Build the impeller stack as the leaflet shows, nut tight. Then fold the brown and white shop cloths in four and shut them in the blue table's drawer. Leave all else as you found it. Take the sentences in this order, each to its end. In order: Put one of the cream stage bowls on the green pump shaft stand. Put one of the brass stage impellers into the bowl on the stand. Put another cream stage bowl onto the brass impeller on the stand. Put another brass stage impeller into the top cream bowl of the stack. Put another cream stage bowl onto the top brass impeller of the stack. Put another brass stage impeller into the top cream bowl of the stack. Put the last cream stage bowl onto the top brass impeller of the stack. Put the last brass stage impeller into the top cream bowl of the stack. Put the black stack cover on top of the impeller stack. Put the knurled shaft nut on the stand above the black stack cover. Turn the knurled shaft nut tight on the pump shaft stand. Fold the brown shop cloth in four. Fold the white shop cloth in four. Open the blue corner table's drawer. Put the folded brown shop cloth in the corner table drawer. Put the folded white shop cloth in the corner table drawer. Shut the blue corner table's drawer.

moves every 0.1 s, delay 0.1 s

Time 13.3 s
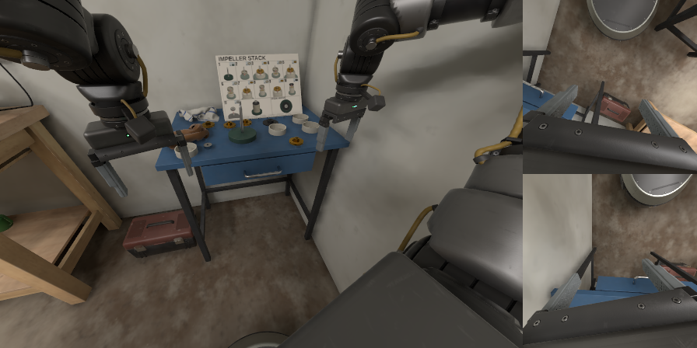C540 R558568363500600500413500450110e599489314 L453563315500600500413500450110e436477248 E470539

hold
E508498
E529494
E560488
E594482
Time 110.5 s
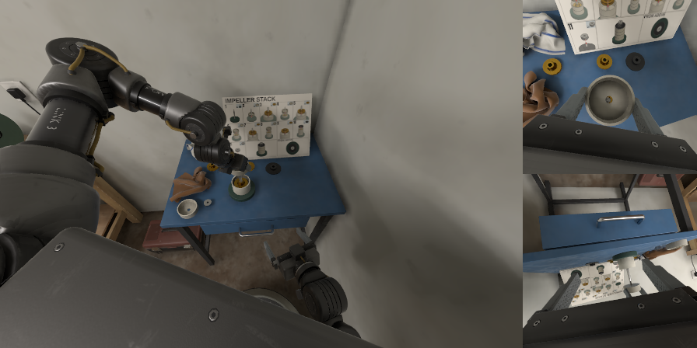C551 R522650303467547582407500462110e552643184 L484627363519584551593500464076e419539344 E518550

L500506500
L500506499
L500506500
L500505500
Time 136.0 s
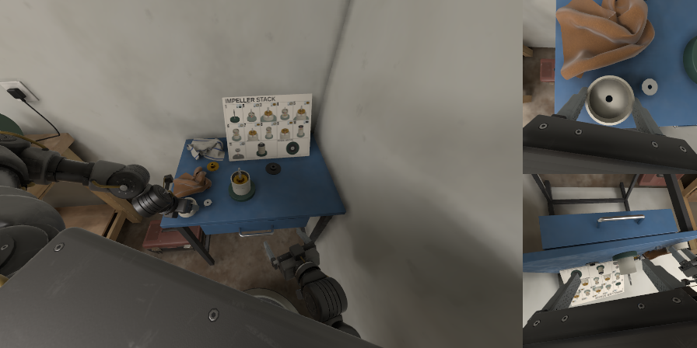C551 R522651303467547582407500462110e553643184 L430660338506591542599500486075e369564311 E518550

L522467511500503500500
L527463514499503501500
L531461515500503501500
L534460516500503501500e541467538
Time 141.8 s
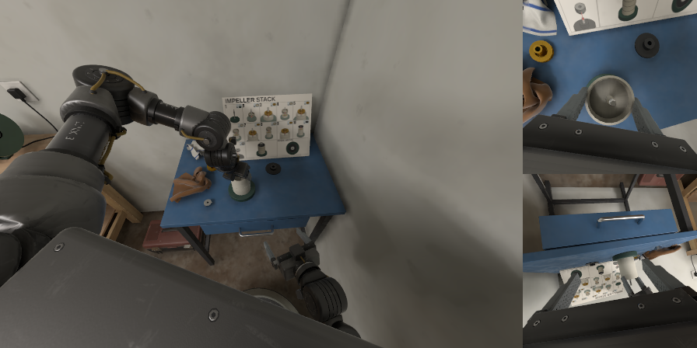C551 R522651303467547582407500462110e552643184 L483641362515591539594500465075e420550346 E518550

hold
hold
hold
hold
hold
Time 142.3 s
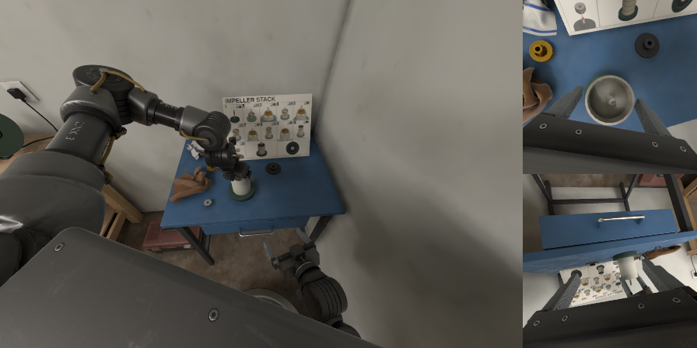C551 R522651303467547582407500462110e552643184 L483641362515591539594500465094e420550346 E518550

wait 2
L500497500
L500493500
L500486499
L500480499
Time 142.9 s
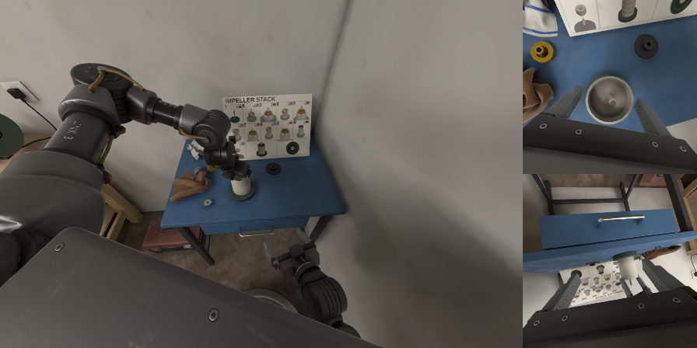C551 R522651303467547582407500462110e552643183 L483639362515591539594500465094e419549346 E518550

L499473501
L497468504500499500500
L490470510500496500500
L483477516500493500500
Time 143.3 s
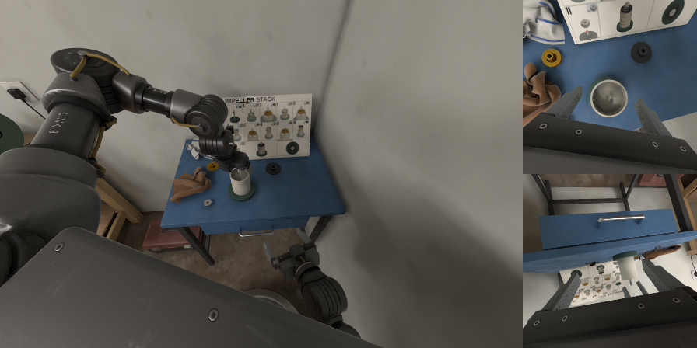C551 R522651303467547582407500462110e552643184 L482628363514591540594500466094e418542345 E518550

L475487524500490500500
L468496530500488500500e479497492
L463501535500487500500
L462504536500486500500
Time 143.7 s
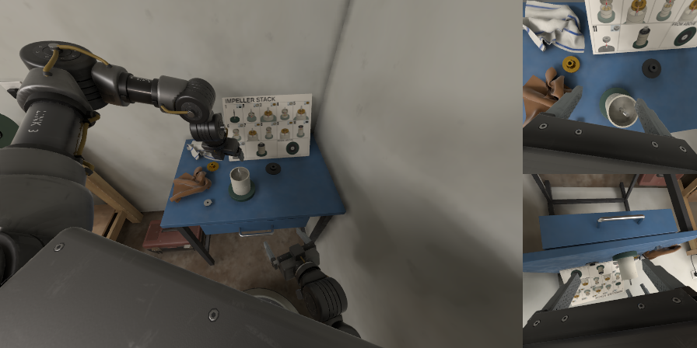C551 R522651303467547582407500462110e552643184 L472624373509591541598500479094e411539342 E518550

L463506535500486500500
L464508534501486500500
L467514531501487500500
L470522527501488500500
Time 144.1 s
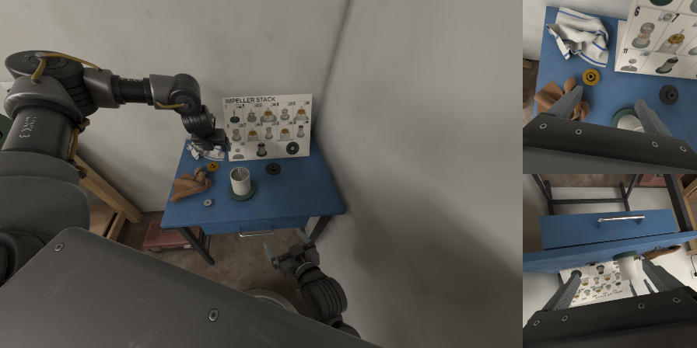C551 R522651303467547582407500462110e553643184 L456627389500591542600499501094e403543339 E518550

L475531523500491500500e500517502
L480537519500492501500e505519504
L485537515501494501500e506519504
L489533511501495500500
